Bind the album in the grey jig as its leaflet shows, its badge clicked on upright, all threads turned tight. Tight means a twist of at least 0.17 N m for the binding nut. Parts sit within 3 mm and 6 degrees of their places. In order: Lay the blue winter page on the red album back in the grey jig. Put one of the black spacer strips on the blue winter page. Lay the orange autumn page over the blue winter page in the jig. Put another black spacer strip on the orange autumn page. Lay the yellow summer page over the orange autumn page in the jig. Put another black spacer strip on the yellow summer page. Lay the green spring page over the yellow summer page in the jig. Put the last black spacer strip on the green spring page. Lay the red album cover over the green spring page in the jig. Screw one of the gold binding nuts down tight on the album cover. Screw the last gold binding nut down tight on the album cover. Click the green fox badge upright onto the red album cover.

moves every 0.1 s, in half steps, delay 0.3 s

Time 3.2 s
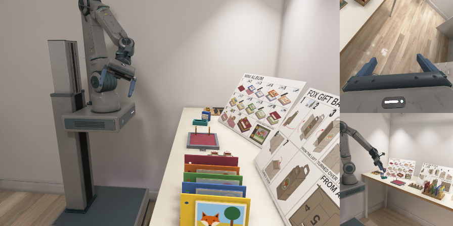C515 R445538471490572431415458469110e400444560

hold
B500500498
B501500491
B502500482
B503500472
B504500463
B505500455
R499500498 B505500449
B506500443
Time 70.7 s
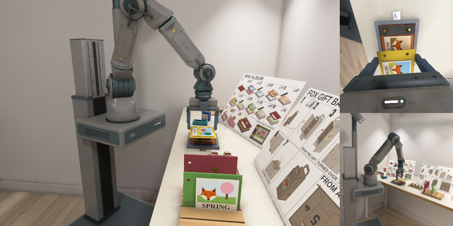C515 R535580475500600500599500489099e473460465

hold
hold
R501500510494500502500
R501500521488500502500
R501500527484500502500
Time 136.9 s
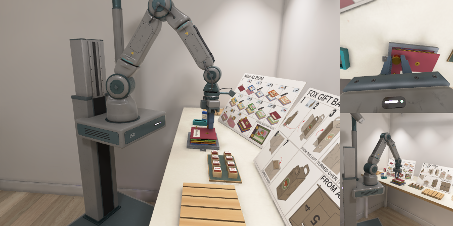C515 R545583487500600500515500401034e491457503

R499500498502394499500
R500500500500392500500
R500498500500392500500e492502465
R500498500502394499500
R499500498502394499500
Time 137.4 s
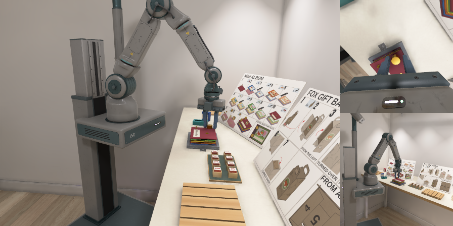C515 R545583487500600500591500459035e490457495

R498500501502394499500
R499500503500394500500
R500500500500394500500
R500500500502394499500
R500498500502394499500e492510458
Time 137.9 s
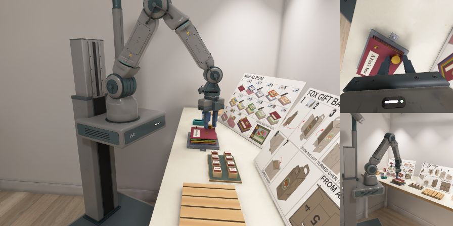C515 R545583487500600500577500564035e488458485

R498498501500394500500
R500500500500394500500
R500500500502392499500
R499500498502392499500
R499500498502394499500
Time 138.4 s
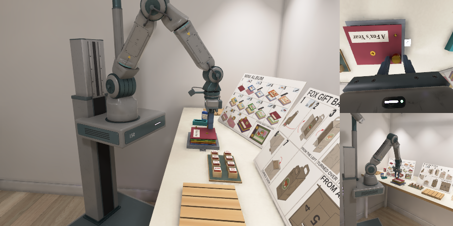C515 R545583487500600500498500600035e486460477

R500500500500394500500e492522454
R500500500500394500500
R500498500502394499500
R501498502501394497500
R500500500501394497500
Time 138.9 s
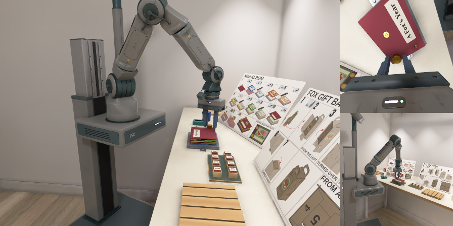C515 R545583487500600500414500551035e484464466

R498500501500394500500
R500500500500394500500e494536453
R500500500502392499500
R500500500502392499500
R500498500502394499500
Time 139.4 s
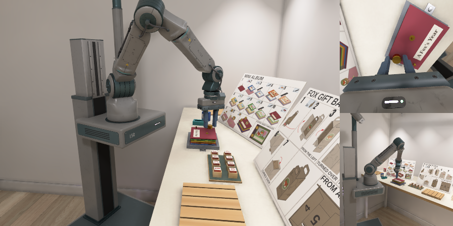C515 R545583487500600500411500455035e482471455

R501498502502394499500
R500500500502394499500
R500500500499394498500e498542465
R500500500499400498500
R500500500500438500500
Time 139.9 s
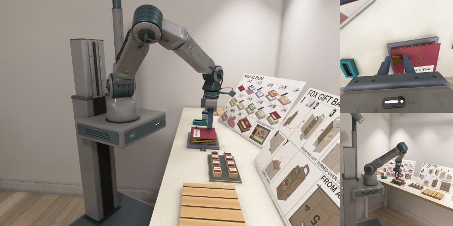C515 R545582487500600500490500400035e481482444

R500500500500478500500
hold
hold
R498500501500546500479
R498500501501592502500
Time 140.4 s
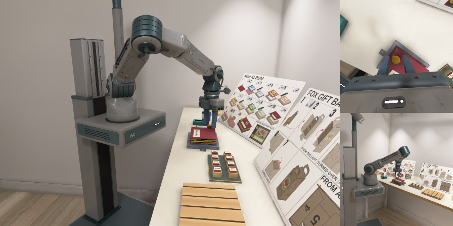C515 R545582487500600500555500417035e481489438

R500500500501610502500e502464529
R500500500500610500500
R500500500498610501500
R500500500498610501500e505462539
R500500500498608501500
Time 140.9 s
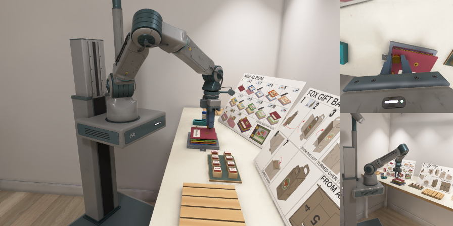C515 R545582487500600500504500400024e481483442

R500500500499608503500
R500500500499610503500
R500500500498610501500
R500502500498610501500e507472544
R500502500498610501500
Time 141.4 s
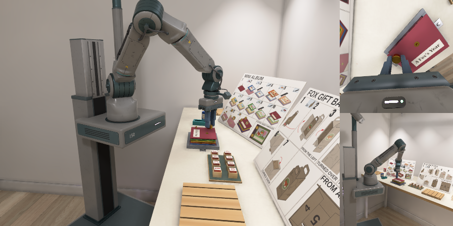C515 R545582487500600500417500445024e482473453

R502502499499608503500
R502502499499608503500
R502502499498610501500
R502502499498610501500e507484538
R502502499500608500500
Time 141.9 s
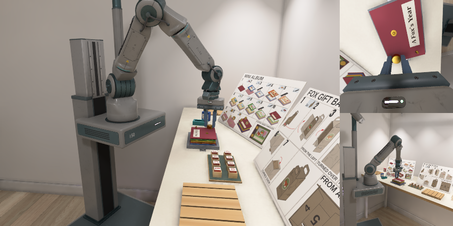C515 R545582487500600500410500543024e483465465

R502502499500608500500
R502502499498610501500
R504502499498610501500
R503502497498610501500
R503502497498610501500
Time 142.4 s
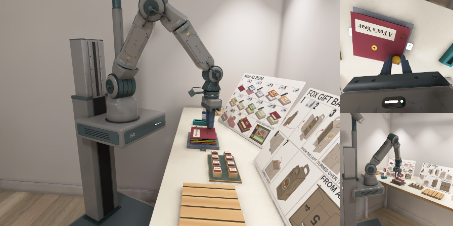C515 R544582487500600500501500600024e486459479

R501502497498608501500e506494530
R501502497498608501500
R501502497498610501500
R501502497498610501500
R501502497498608501500
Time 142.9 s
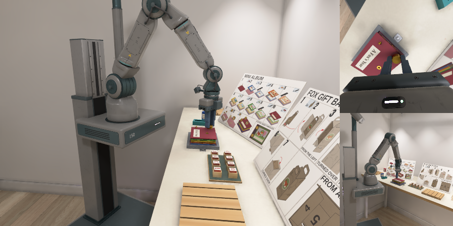C515 R545582488500600501580500559024e487457486

R501502497498608501500
R501502497499610503500e509500525
R501502497499610503500
R499502498498608501500
R499502498498608501500
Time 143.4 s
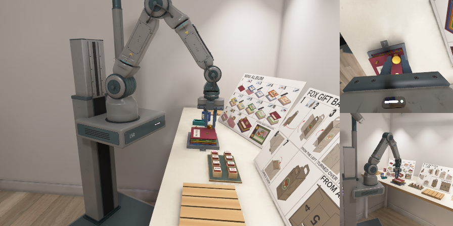C515 R545582487500600500588500452024e489456496

R499502498498610501500
R499502498501602502500e513504542
R499502498500564500500
hold
hold
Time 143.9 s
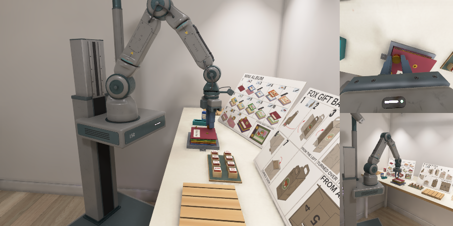C515 R545582487500600500515500401024e491456503

hold
R500502500500454500511e503502503
R500502500500408500500
R500502500500390500500
R499500498500390500500
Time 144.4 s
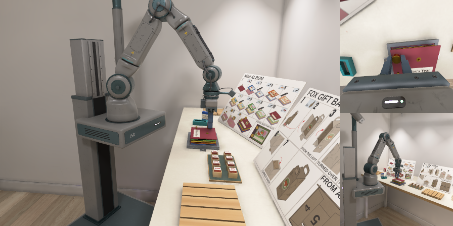C515 R545582487500600500490500401024e492457507

R500500500500390500500
R500500500500392500500
R500500500502392499500
R498500501502392499500
R500500500502392499500
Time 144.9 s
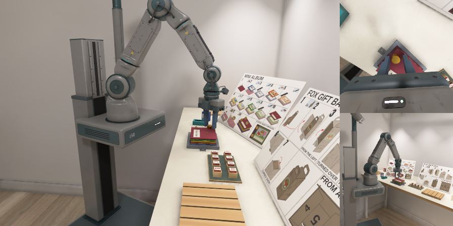C515 R545583487500600500573500431035e491456502

R500500500500392500500
R500500500500392500500
R498500501500390500500
R500500500502390499500e493504462
R500500500502392499500
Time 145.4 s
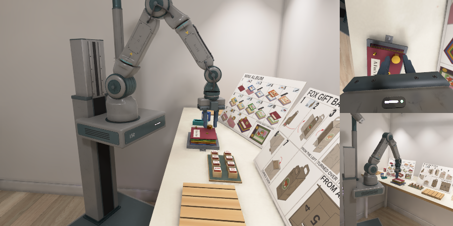C515 R545583487500600500593500536035e489457493

R500500500500392500500
R498500501500392500500
R500500500502392499500
R500500500502392499500
R500500500500392500500e492512460
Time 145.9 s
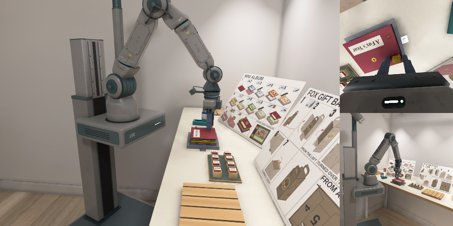C515 R545583487500600500518500598035e487458484

R500500500500392500500
R500500500500392500500
R500500500502392499500
R500500500502392499500
R500500500502392499500
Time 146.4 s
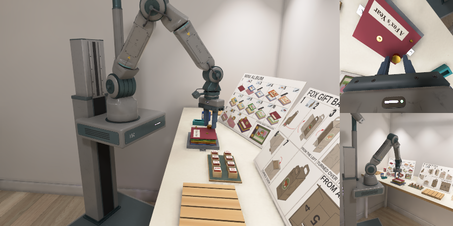C515 R545583487500600500425500567035e485461474

R500500500502392499500
R500500500501392497500e492526452
R500500500499392498500
R498500501500392500500
R500500500502390499500
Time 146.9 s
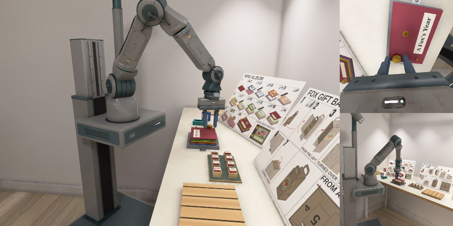C515 R545583487500600500402500481035e484465464

R500500500502390499500
R500500500502392499500e495542451
R501500502502392499500e495552444
R500500500501392497500
R500500500499400498500
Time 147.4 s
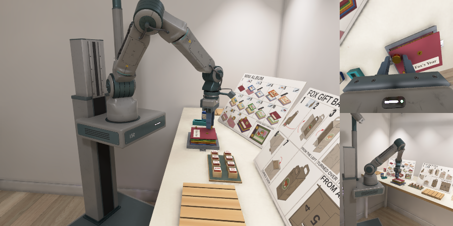C515 R545583487500600500466500406035e482473452

R500500500500436500500
hold
hold
hold
R501500502500546500479e502486512
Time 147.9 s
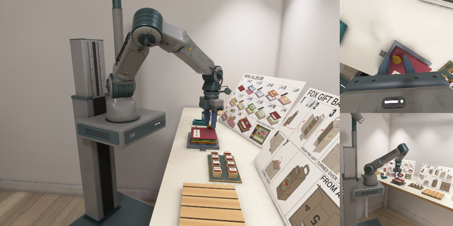C515 R545583487500600500551500414035e481484442

R498500501498592501500
R498500501498610501500
R500500500500612500500
R500500500500612500500e503466537
R500500500499610503500
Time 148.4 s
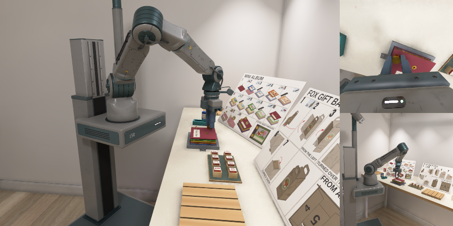C515 R545583487500600500521500402023e481481445

R500500500499610503500
R500500500498610501500
R500502500498610501500
R500502500499610503500
R500502500499612503500
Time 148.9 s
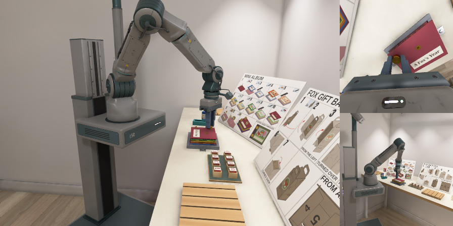C515 R545583487500600501426500433023e482471456

R502502499499612503500e508480542
R502502499498610501500
R502502499498610501500
R502502499498610501500
R502502499498610501500
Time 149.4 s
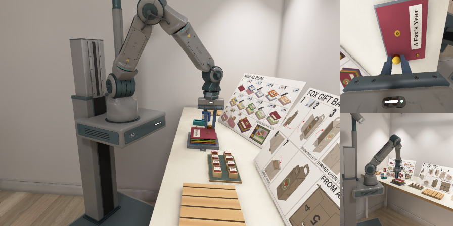C515 R545583487500600500405500531023e484463468

R504502499498610501500e508490533
R504502499498610501500
R503502497498610501500
R503502497498612501500
R503502497498612501500
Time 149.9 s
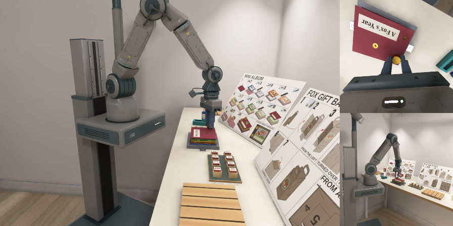C515 R544583487500600500478500598023e486459479

R502502495498610501500
R502502495497610499500
R502502495498610501500
R502502495498610501500
R501502496498610501500e507498525
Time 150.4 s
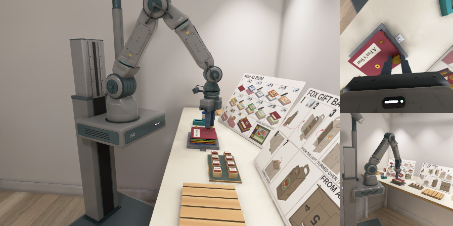C515 R545583488499600501573500568023e488457489

R501502496498610501500
R501502497498610501500
R499502496498612501500
R499502496499612503500
R499502496499610503500
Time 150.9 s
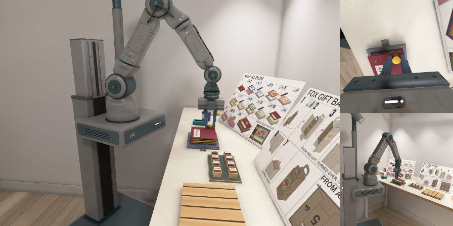C515 R545583488500600500596500472023e490456497

R499502496499610503500
R497502499498610501500
R497502499498602501500e512506540
R499502498501564502500
hold
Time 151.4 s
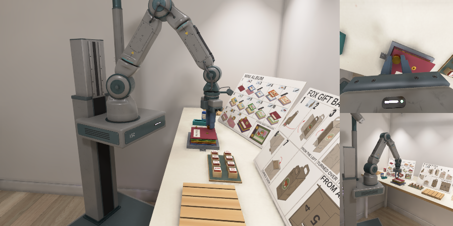C515 R545583487500600500524500403023e492457506

R499502498500504500500
hold
hold
R499502498500454500512e503502508
R499502498500408500500
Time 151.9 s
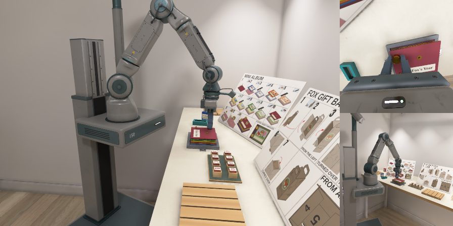C515 R545583487500600500474500403023e493457511

R499502498500390500500
R500500500500390500500
R499500503502392499500
R499500503502392499500
R499500498500392500500
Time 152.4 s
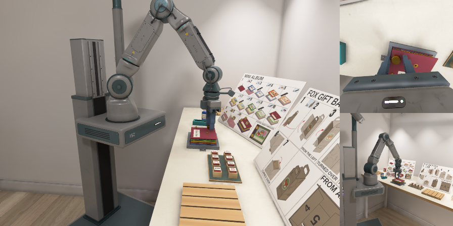C515 R545583487500600500528500404035e493457509

R500500500500392500500
R500500500502392499500
R500498500502392499500
R500498500502392499500
R500500500500392500500
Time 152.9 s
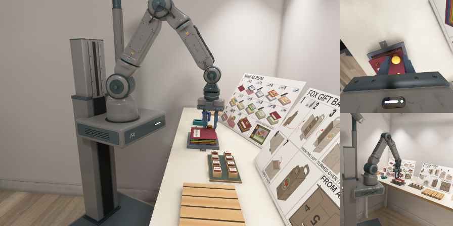C515 R545583487500600500596500473035e491456502

R500500500500392500500
R500500500502392499500
R500500500502392499500
R500500500500392500500
R498500501500390500500
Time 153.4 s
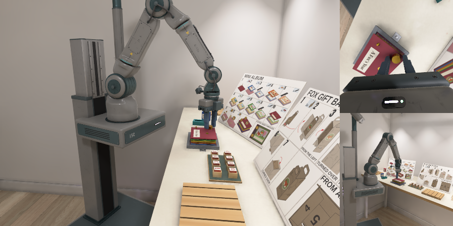C515 R545583487500600500573500568035e489456494

R498500501502392499500
R500500500502392499500e492510458
R500500500500392500500
R500500500500392500500
R500500500502392499500
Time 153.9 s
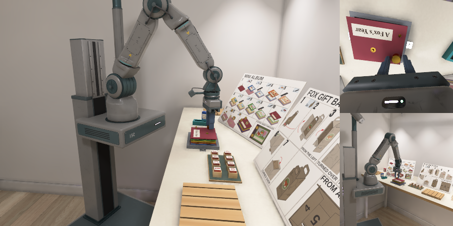C515 R545583487500600500470500595035e487458483

R500500500502392499500
R500500500502392499500
R500500500499392498500
R500500500499392498500
R500500500502392499500
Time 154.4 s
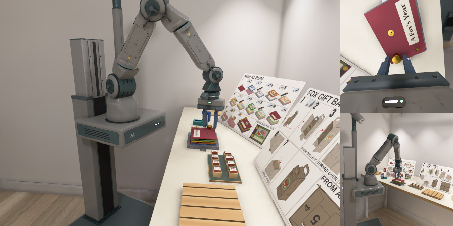C515 R545583487500600500406500534035e486461475

R500502500502392499500
R500500500502392499500
R498500501500392500500
R500500500500392500500e493538445
R500500500502400499500
